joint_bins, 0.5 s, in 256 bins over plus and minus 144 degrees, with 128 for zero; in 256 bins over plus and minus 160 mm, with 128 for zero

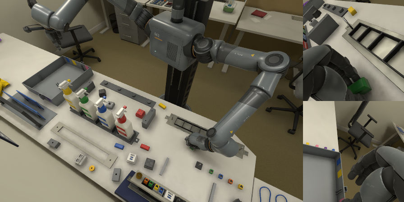R joints 133 76 -132 95 99 -103 132, 550 -444 318, 0 -1 -100, -31 -95 1, 36, tips 17 21 124, 26 73 125, 6 73 125, -13 40 66. L joints 63 107 -92 106 145 -58 -104, 382 428 17, 2 -1 -100, -4 100 -1, 21, tips 17 -27 124, 25 -63 125, 6 -65 124, -13 -40 66. Torso joints 577. Base. Camera 755 463 794, -45 -41 -79, -67 74 0

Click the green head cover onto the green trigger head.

128 128 128 128 128 128 128 95 128 128 128 128 128 128 128 128 128 128 128 128 129 130 129 130 127 127 130 7 128 122 127 128 130 127 128 129 128 128 128 126 128 128 128 128
